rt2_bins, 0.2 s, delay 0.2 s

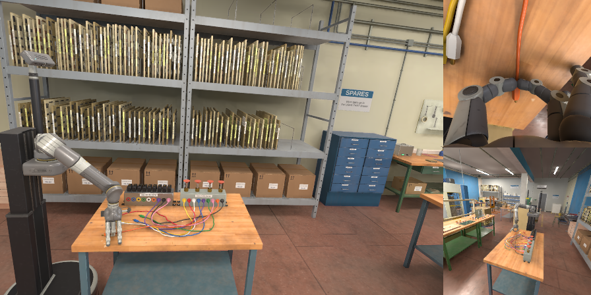R 503 -285 8, -4 -6 -100, 31 -95 4, 0, tips 0 -12 159, 30 109 168, 0 9 161, -30 110 169. Base. Camera 862 -1673 925, 18 95 -24, 98 -17 8

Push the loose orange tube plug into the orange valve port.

0 128 128 141 128 128 128 255 128 128 128 128 123 130 128 128 128 128 126 129 128 128 128
